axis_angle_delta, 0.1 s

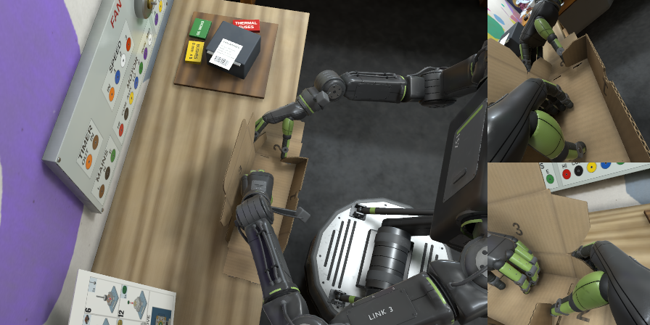R 470 -36 838, -1 80 -60, 99 8 8, 73, tips 15 8 128, 20 98 126, 4 95 125, -13 95 122, -28 96 107. L 450 88 817, 0 -1 -100, -21 98 -1, 57, tips 14 -8 124, 21 -77 125, 4 -81 125, -12 -83 122, -25 -84 109. Base. Camera 378 484 1973, 12 -38 -92, -95 -31 1

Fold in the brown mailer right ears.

right position: 0.5 -4.0 0.5; rotation: -0.64 -0.48 0.60 1.6; gripper: 6.8; thumb: 0.0 0.0 0.0; index: 0.1 -0.6 0.1; middle: 0.0 -0.2 0.0; ring: 0.0 -0.2 0.0; little: 0.0 -0.2 0.1
left position: 0.0 0.1 -0.3; rotation: 0.17 0.81 0.57 0.4; gripper: 5.5; thumb: 0.1 -0.4 0.0; index: 0.0 -0.4 0.0; middle: 0.0 -0.1 0.0; ring: 0.0 0.0 0.0; little: -0.3 -0.1 0.1
base: 0.0 0.0 0.0
